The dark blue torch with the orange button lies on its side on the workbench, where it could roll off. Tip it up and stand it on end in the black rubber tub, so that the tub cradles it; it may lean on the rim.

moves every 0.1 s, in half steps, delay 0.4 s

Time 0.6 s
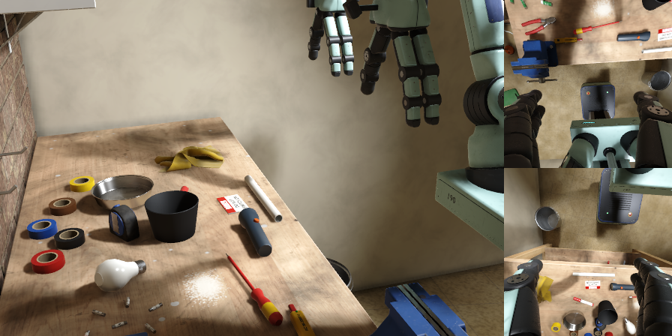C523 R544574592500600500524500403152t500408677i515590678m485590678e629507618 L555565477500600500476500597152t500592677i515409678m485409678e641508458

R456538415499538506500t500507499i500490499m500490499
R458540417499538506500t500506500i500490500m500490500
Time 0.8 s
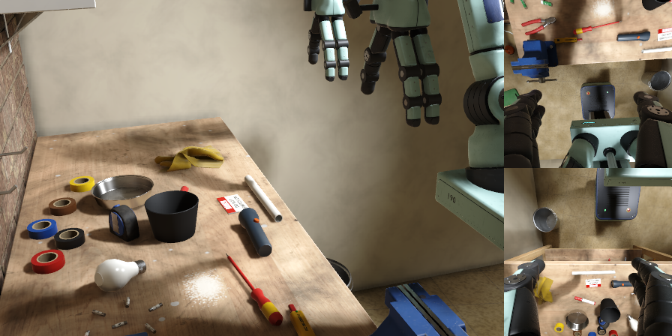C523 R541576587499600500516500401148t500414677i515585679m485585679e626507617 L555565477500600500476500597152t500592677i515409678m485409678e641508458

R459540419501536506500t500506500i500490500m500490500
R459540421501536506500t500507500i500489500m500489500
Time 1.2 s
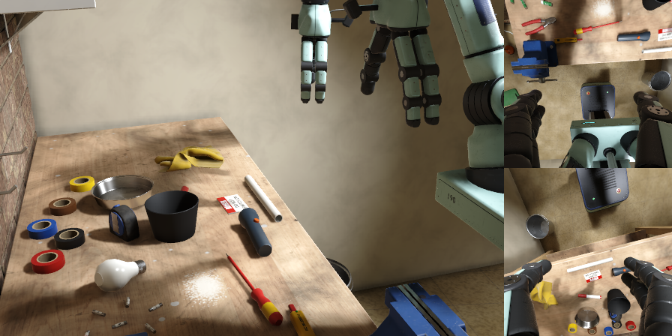C523 R531584569496600502489501401123t500425676i515571678m485571678e613509612 L555565477500600500475500597152t500592677i515409678m485409678e641508458

R464542430499538506500t500508500i500488500m500488500
R464544432499538506500t500508500i500489500m500489500
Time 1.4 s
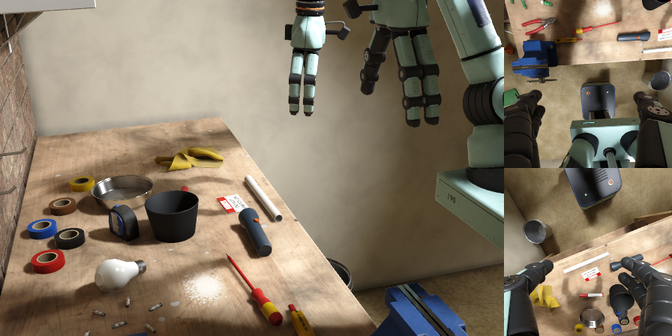C523 R527588560495600504476502403114t500429677i515565678m485565678e606511608 L555565477500600500476500597152t500592677i515409678m485409678e641508458

R465544434501538506500t500509500i500489500m500489500
R469546437501536506500t500509500i500489500m500489500
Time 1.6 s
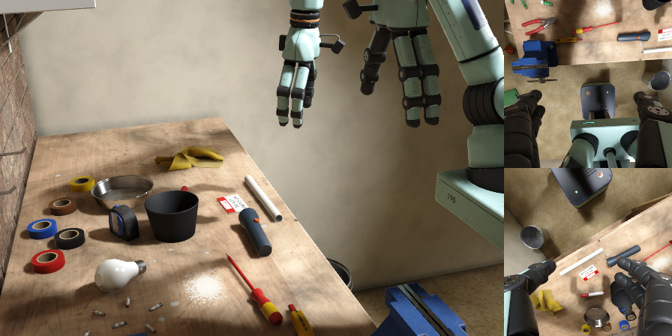C523 R523593552493600504462501408102t500434677i515558678m485558678e600513603 L555565477500600500475500597152t500592677i515409678m485409678e641508458

R469546439501536508500t500509500i500495500m500495500
R468546441499538508500t500510500i500496500m500496500
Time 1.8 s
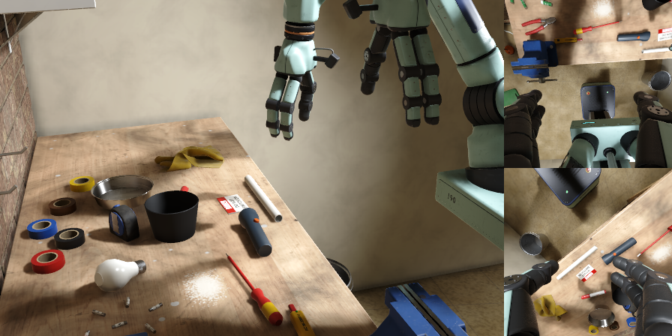C523 R519597545492600506449501414090t500438677i515551678m485551678e594515597 L555565477500600500476500597152t500592677i515409678m485409678e641508458

R470546443499538506500t500510500
R474548446499538506500t500503500i500497500m500497500
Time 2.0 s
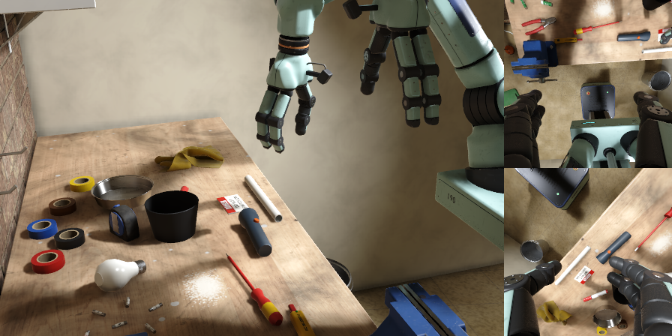C523 R515602538491599508437500422078t500444677i515544678m485544678e589518591 L555565477500600500476500597152t500592677i515409678m485409678e641508458

R475550450501536506500t500512498i500489498m500489498
R475548452501536506500t500502500i500499500m500499500
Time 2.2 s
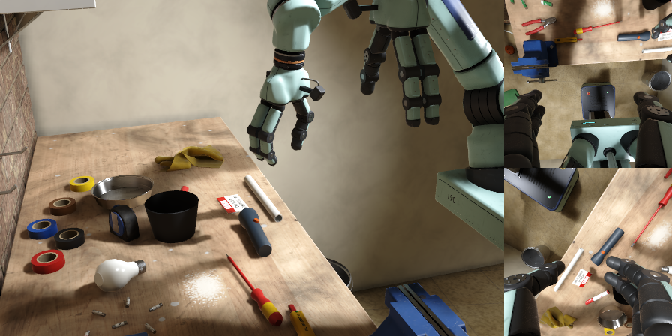C523 R511607531490599509427499432069t500449677i515541678m485541678e585521585 L555565477500600500475500597152t500592677i515409678m485409678e641508458

R476548456499536506500t500503500i500499500m500499500
R479542463499532506500i500505501m500505501
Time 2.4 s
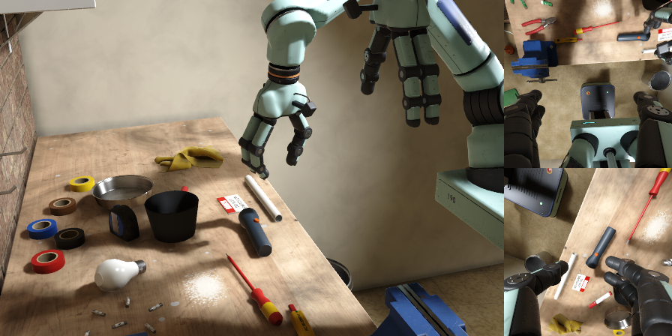C523 R508612525490599511418498443061t500455677i515539678m485539678e580525578 L555565477500600500476500597152t500592677i515409678m485409678e641508458

R484534469499526506500
R491522480499516504500
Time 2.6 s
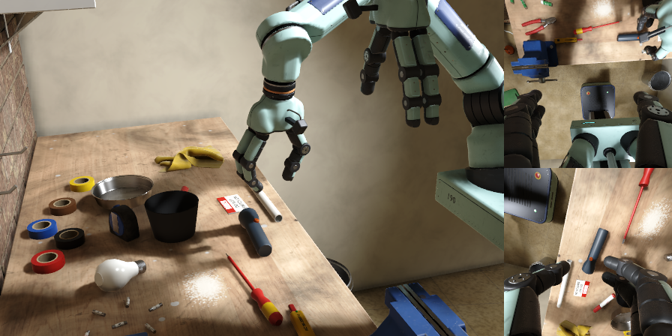C523 R506618520490599513411497455052t500460676i515534677m485534677e577529572 L555565477500600500476500597152t500592677i515409678m485409678e641508458

R497510493
R500502500
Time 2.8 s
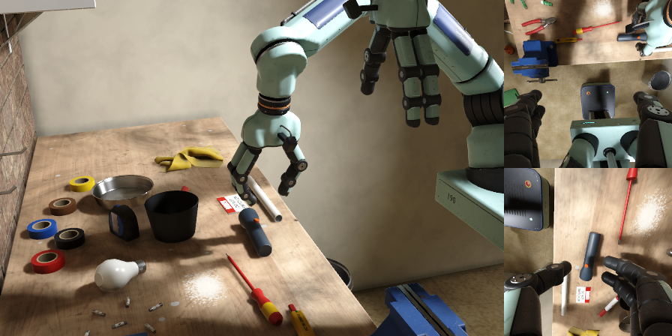C523 R503623515490598514406495467053t500460676i515536678m485536678e574533566 L555565477500600500475500597152t500592677i515409678m485409678e641508458

hold
R500500500500500500500i500499500m500499500
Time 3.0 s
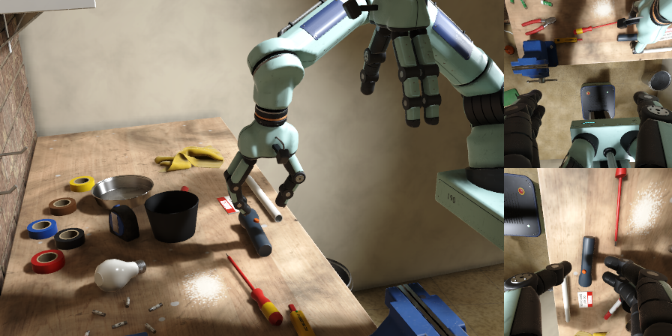C523 R502626512489598515403493476055t500460676i515538678m485538678e573537561 L555565477500600500476500597152t500592677i515409678m485409678e641508458

R500514502t500503500i500496500m500496500
R499534504t500505500i500495500m500495500
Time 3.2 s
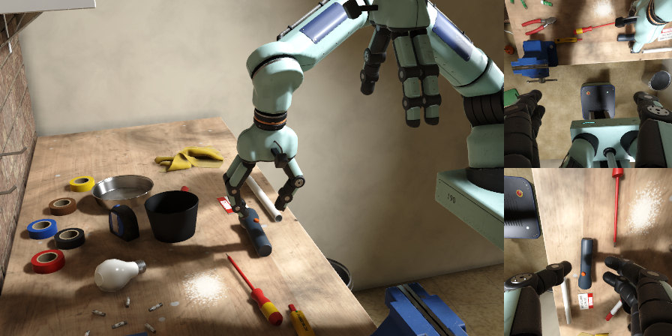C523 R501627512489598515403493477055t500460676i515538678m485538678e572538560 L555565477500600500476500597152t500592677i515409678m485409678e641508458

R497554506
R495566509
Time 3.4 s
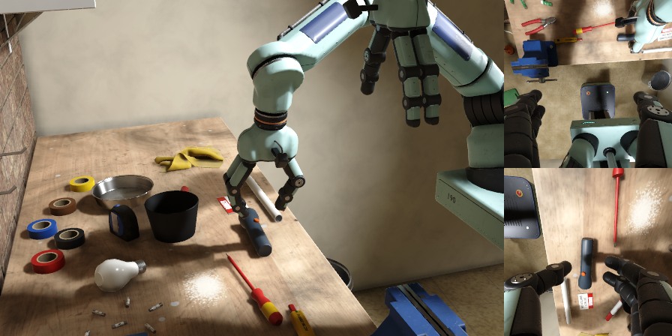C523 R501627512489598515403493477056t500460676i515538678m485538678e572537560 L555565477500600500476500597152t500592677i515409678m485409678e641508458

R495566509t500509498i500492498m500492498
R497560508t500502500i500498500m500498500
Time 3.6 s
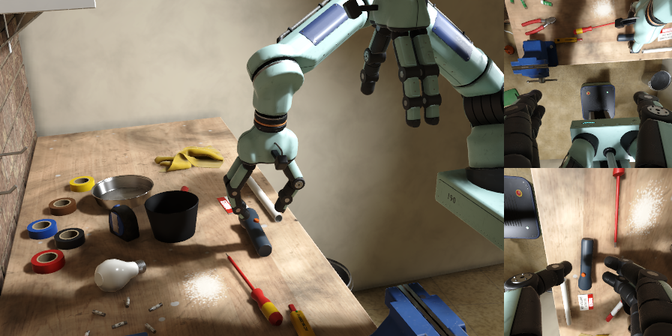C523 R501629512489598515403493477052t500461676i515536678m485536678e572538560 L555565477500600500476500597152t500592677i515409678m485409678e641508458

R497548508t500509498i500493499m500493499
R497534508t500499501i500501501m500501501e487514506
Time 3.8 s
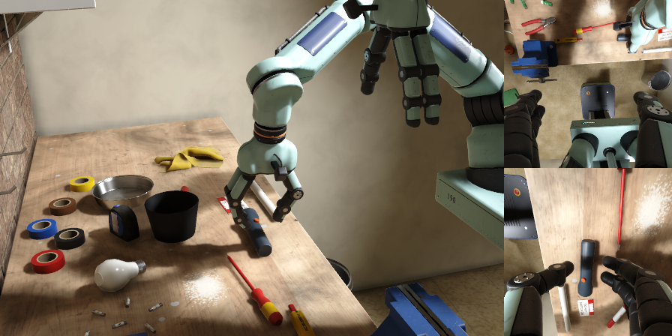C523 R501635513489598515403493477047t500464676i515534678m485534678e571539560 L555565477500600500476500597152t500592677i515409678m485409678e641508458

R497520504t500502501i500497501m500497501e491510507
Rt500501502i500497501m500497501
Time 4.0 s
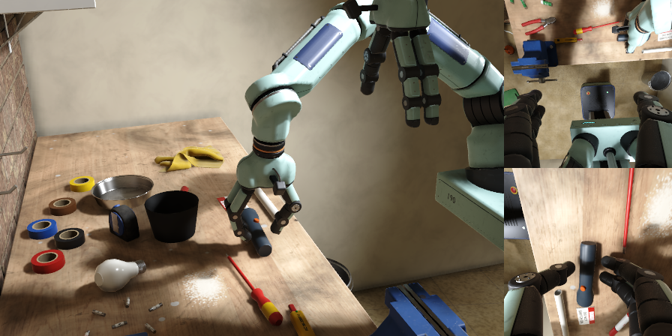C523 R500642514489598515403493477039t500469676i515530677m485530677e569542560 L555565477500600500476500597152t500592677i515409678m485409678e641508458

Ri500495500m500495500
Rt500503501i500494500m500494500
